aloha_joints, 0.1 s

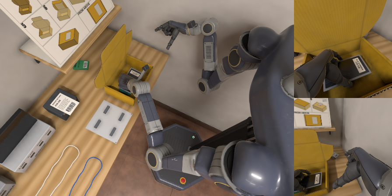R joints 57 14 -13 129 36 -91 22, 427 -344 232, 46 39 -80, 78 -60 16, 72, tips 15 -12 123, 15 106 124, 6 44 75, -10 40 67, -21 39 60. L joints -7 35 -47 71 12 -51 60, 526 -153 34, -4 -48 -87, -100 8 0, 55, tips 15 5 125, 15 -85 125, 6 -45 62, -10 -43 56, -22 -41 51. Torso joints 598. Base. Camera 340 335 889, 6 -44 -90, -93 -35 11
[-0.120, 0.604, -0.826, 1.234, 0.212, -0.891, 1.054, 0.57, 0.015, 0.005, 0.125, 0.015, -0.085, 0.125, 0.006, -0.045, 0.062, -0.010, -0.043, 0.056, -0.022, -0.041, 0.051, 0.994, 0.239, -0.220, 2.245, 0.620, -1.582, 0.381, 0.75, 0.015, -0.012, 0.123, 0.015, 0.106, 0.124, 0.006, 0.044, 0.075, -0.010, 0.040, 0.067, -0.021, 0.039, 0.060, 0.598, 0.000, 0.000, 0.000]

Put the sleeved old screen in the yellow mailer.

[-0.127, 0.590, -0.825, 1.197, 0.198, -0.845, 1.057, 0.41, 0.015, -0.008, 0.127, 0.016, -0.070, 0.125, 0.006, -0.045, 0.062, -0.010, -0.044, 0.056, -0.021, -0.041, 0.052, 0.994, 0.239, -0.220, 2.245, 0.620, -1.582, 0.380, 0.75, 0.015, -0.012, 0.123, 0.016, 0.106, 0.124, 0.006, 0.043, 0.075, -0.010, 0.040, 0.066, -0.021, 0.039, 0.060, 0.598, 0.000, 0.000, 0.000]
